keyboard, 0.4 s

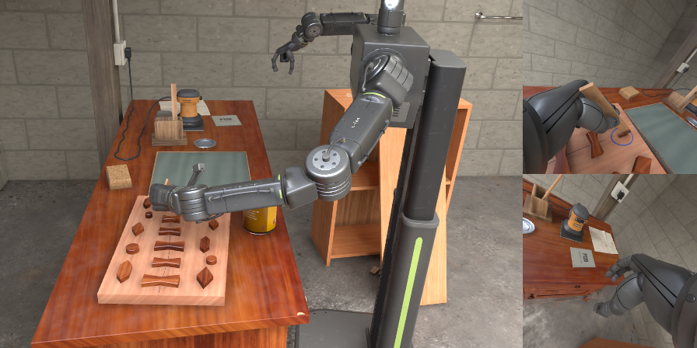R 102 491 1893, 0 100 0, -86 0 51, 50, tips 13 8 105, 20 70 105, 6 71 106, -9 34 55, -18 33 50. L -207 612 1128, 5 46 89, 100 4 -8, 0, tips 12 -29 104, 19 -41 105, 4 -43 105, -9 -36 47, -18 -35 43. Base. Camera 720, 2 44 90, 100 -4 0

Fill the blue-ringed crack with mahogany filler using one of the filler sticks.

L> r8 s8 x1
